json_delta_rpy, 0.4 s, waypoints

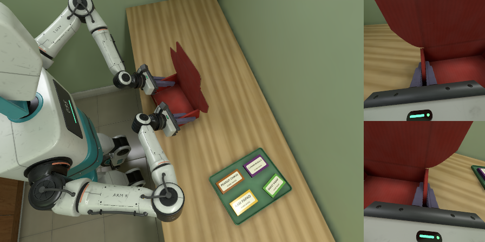R 545 -117 892, 82 -1 -58, -1 -100 0, 9. L 551 103 893, 81 -1 -58, -1 -100 0, 10. Base. Camera 353 -449 1685, 17 39 -91, 89 -46 -3

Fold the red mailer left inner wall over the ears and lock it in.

{"right": {"position": {"x": 0.0, "y": 0.8, "z": -0.3}, "rotation": {"roll": 0.1, "pitch": -0.5, "yaw": 0.5}, "grip": 0.25}, "left": {"position": {"x": 1.6, "y": 1.0, "z": -0.3}, "rotation": {"roll": -0.1, "pitch": -0.7, "yaw": 0.6}, "grip": 0.25}}
